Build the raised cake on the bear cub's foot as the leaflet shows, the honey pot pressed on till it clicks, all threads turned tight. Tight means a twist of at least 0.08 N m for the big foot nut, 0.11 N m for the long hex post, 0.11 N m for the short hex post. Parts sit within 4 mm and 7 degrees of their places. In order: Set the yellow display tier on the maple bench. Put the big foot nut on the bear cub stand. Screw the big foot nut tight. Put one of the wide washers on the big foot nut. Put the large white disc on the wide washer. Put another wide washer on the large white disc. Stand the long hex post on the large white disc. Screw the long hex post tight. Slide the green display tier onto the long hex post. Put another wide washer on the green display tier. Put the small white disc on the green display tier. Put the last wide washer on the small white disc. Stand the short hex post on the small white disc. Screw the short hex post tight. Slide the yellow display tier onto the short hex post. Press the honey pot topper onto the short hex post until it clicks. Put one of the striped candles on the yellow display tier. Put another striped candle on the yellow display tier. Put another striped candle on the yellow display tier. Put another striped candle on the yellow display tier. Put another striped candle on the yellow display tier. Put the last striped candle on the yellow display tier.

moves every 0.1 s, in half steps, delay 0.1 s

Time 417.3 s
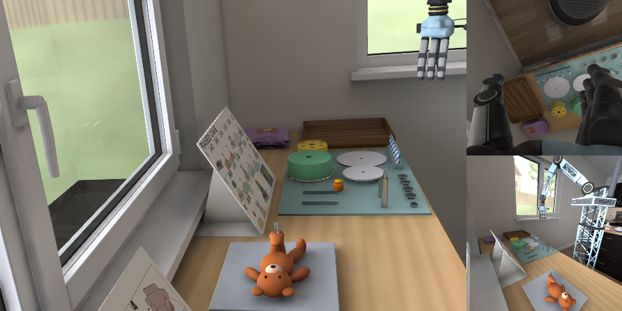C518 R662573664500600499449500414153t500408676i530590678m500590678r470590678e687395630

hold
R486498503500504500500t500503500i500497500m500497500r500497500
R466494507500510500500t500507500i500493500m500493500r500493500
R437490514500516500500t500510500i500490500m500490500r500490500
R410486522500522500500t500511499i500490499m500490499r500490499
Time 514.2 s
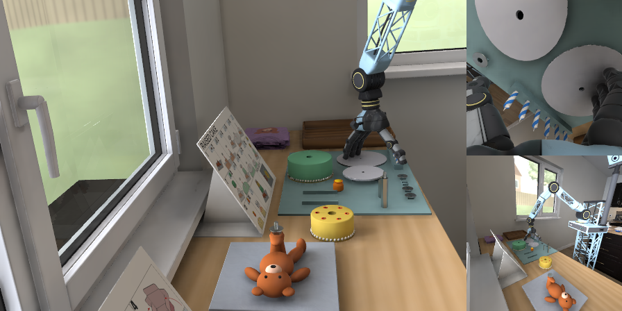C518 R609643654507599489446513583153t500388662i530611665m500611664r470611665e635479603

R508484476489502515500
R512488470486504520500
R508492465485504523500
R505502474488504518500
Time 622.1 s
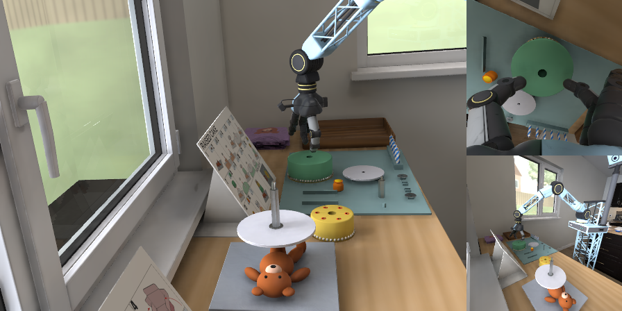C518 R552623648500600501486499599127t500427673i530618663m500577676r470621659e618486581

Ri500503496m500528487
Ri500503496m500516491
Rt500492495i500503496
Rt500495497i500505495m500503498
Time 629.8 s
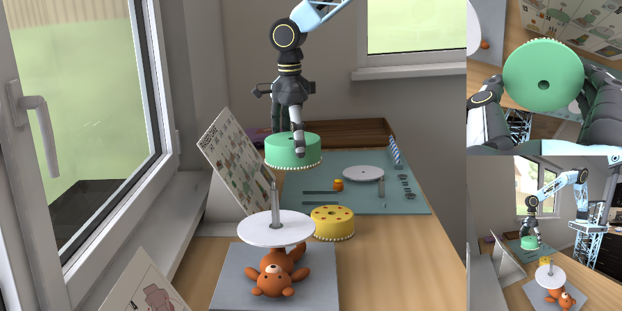C518 R529592564500600501491499600148t500412676i530577678m500583678r470577678e625466528

R472454399497502499500e506500450
R472456401
R471456404
R472458399500502500500
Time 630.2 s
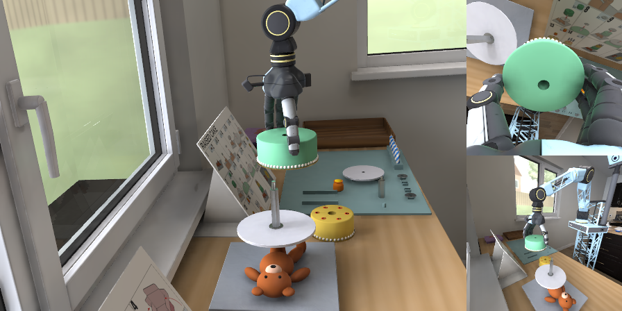C518 R523584543500600501492499600148t500412676i530577678m500583678r470577678e626467519

R471462398
R470470396
R470474396
R470480396498502501500
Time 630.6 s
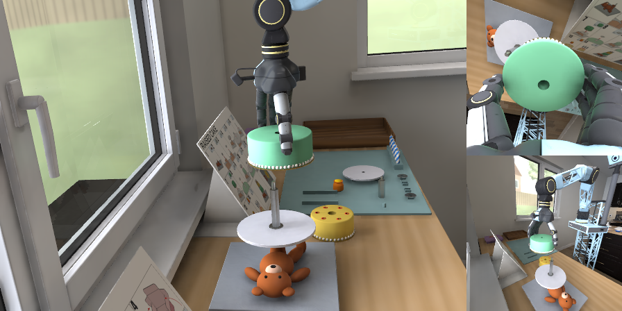C518 R517577522500600501493499600148t500412676i530577678m500583678r470577678e625470510

R472486399
R480506426
R488524458
R496524484
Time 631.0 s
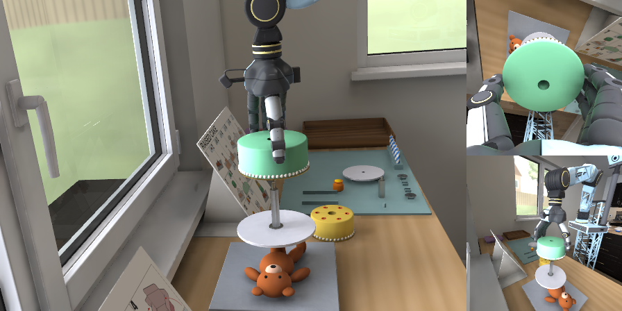C518 R512576503500600501494499600148t500412676i530577678m500583678r470577678e623476504

hold
Rt500513504m500486503r500492501
hold
hold
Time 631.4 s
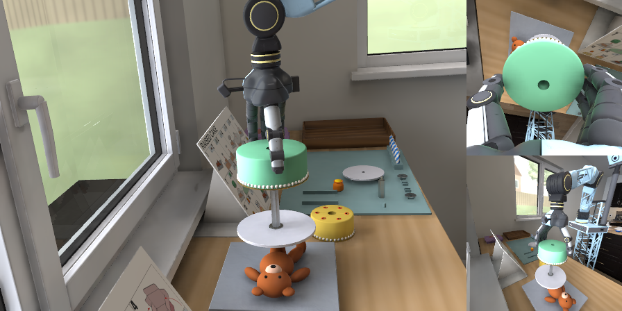C518 R511579502500600500494500600148t500412676i530577678m500582678r470577678e622476504

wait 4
R501496502
hold
hold
hold
R503506503
R502518506
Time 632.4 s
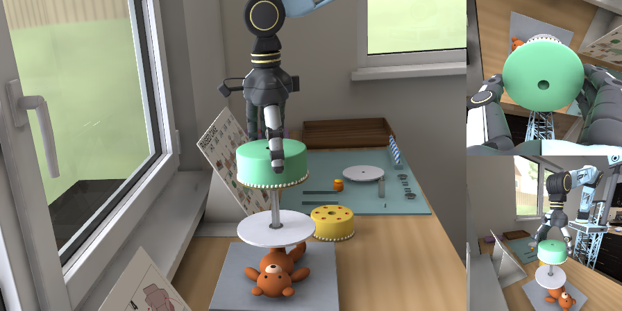C518 R511579502500600500494500600148t500411676i530577678m500582678r470577678e622476504

R501528504
R501528502
R500522500
R501516502
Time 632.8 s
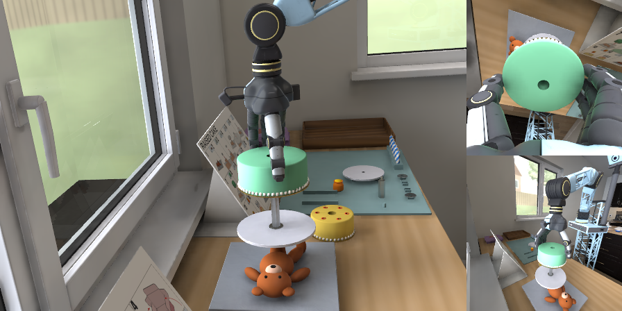C518 R512585503500600500494500600148t500411676i530577678m500582678r470576678e621478504

R501516502
R502520499
R500530500
R501538502e491518488
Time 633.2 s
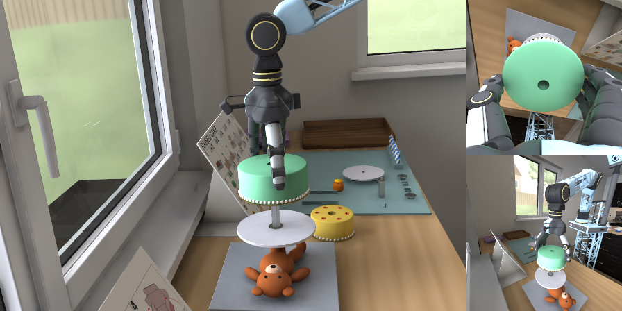C518 R512589503500600500494500600148t500411676i530577678m500582678r470576678e620480503

R501544502e491520488
R502544499
R501542502
R501540502
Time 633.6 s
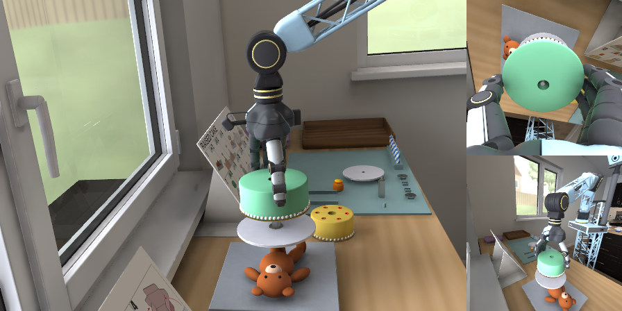C518 R512599503500600500494500600148t500411676i530577678m500582678r470576678e618484502

R500540500
R502536499
R500524500
R501512502
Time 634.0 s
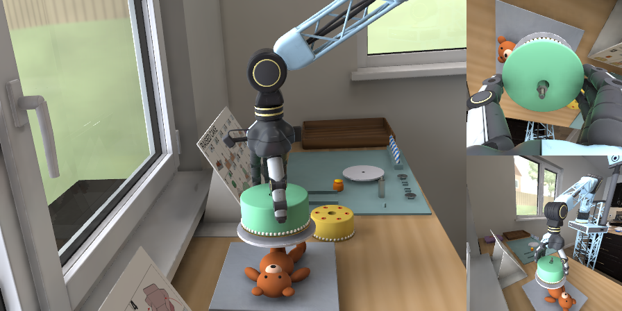C518 R512608503500600500494500600148t500411676i530577678m500582678r470576678e616488501

R501504502
hold
hold
R502500499t500506502i500497501m500493502r500496501
Rt500501500i500500501m500500501r500500501
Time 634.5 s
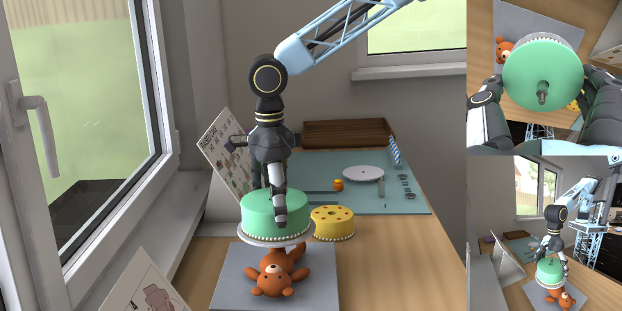C518 R512609503500600501494499600150t500410675i530578679m500583678r470577678e616488501

Rt500499500i500501500m500501500r500501500
hold
R501500502t500499500i500501500m500501500r500501500
Ri500501500
Rt500497500i500505500m500504500r500505500
Rt500496500i500506501m500506500r500510500
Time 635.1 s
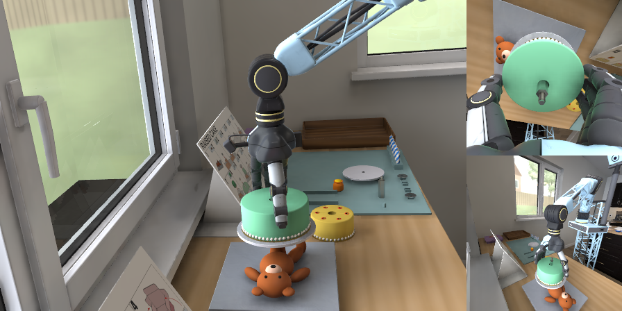C518 R512609503500600501494499600153t500408675i530579678m500585678r470579678e616488501

Rt500493498i500510499m500508499r500510500
Rt500496498i500510498r500510498
Rt500499499
Rt500501501
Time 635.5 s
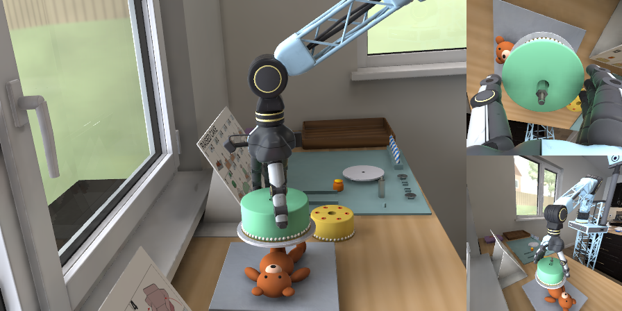C518 R512609503500600500494500600153t500403673i530591677m500593677r470591677e616488501

Rt500502501
Rr500501500
R500494500
R500482500
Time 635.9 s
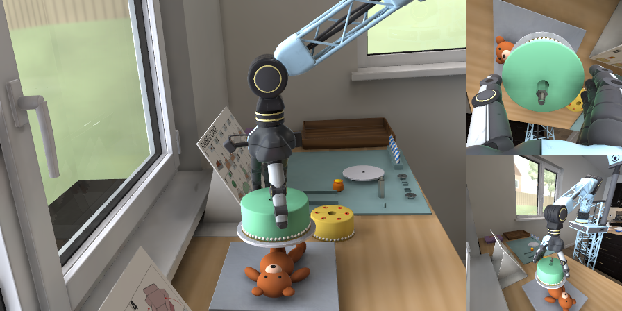C518 R512609503500600500494500600153t500405674i530593677m500594677r470594676e616488501

R500470500
R503462501
R503462501
R500466500
